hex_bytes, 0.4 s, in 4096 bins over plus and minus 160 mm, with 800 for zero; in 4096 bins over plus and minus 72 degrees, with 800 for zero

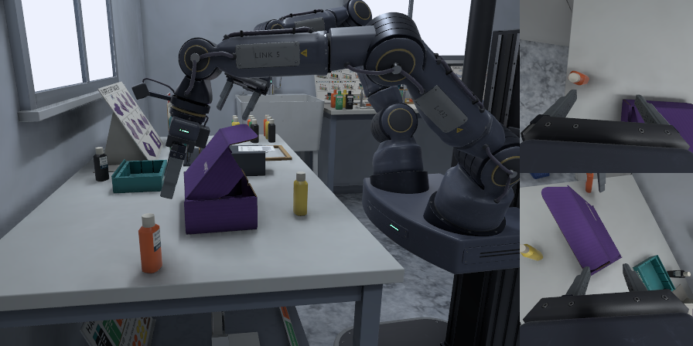R -68 125 1041, -41 82 -40, -91 -33 26, 60. L -166 215 724, -31 95 -3, -16 -2 99, 108. Base. Camera 353, 0 27 96, 100 0 0

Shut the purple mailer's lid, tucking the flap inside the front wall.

B7E75C8997EC71462B74F83E80A7FA8177EC7F603D800800800
